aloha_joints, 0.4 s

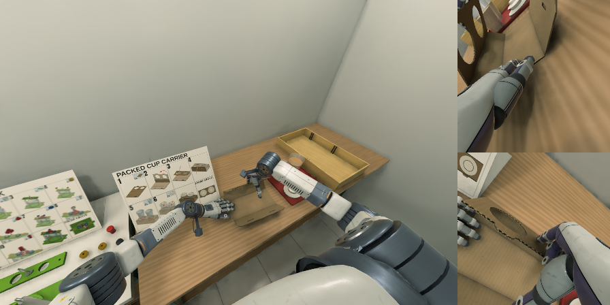R joints 8 48 -14 106 39 -78 28, 470 -363 976, -26 2 -97, 96 -10 -26, 71, tips 15 -13 123, 15 104 124, 6 43 74, -10 40 66, -21 39 59. L joints 48 -2 -88 46 102 -33 -68, 482 -161 832, 2 -14 -99, 1 99 -14, 30, tips 55 -104 75, 27 -143 97, 4 -155 99, -18 -144 98, -40 -123 85. Torso joints 884. Base. Camera 119 -39 1605, 67 -36 -65, -47 -88 0
[0.838, -0.038, -1.541, 0.795, 1.773, -0.584, -1.187, 0.32, 0.055, -0.104, 0.075, 0.027, -0.143, 0.097, 0.004, -0.155, 0.099, -0.018, -0.144, 0.098, -0.040, -0.123, 0.085, 0.135, 0.846, -0.249, 1.853, 0.681, -1.368, 0.491, 0.74, 0.015, -0.013, 0.123, 0.015, 0.104, 0.124, 0.006, 0.043, 0.074, -0.010, 0.040, 0.066, -0.021, 0.039, 0.059, 0.884, 0.000, 0.000, 0.000]

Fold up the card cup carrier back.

[0.852, -0.106, -1.614, 0.670, 1.725, -0.639, -1.131, 0.16, 0.056, -0.103, 0.075, 0.028, -0.123, 0.114, 0.006, -0.124, 0.124, -0.017, -0.134, 0.107, -0.041, -0.123, 0.085, -0.008, 0.865, -0.214, 1.915, 0.636, -1.277, 0.531, 0.76, 0.015, -0.013, 0.123, 0.015, 0.107, 0.123, 0.006, 0.044, 0.074, -0.010, 0.040, 0.066, -0.021, 0.039, 0.060, 0.883, 0.000, 0.000, 0.000]
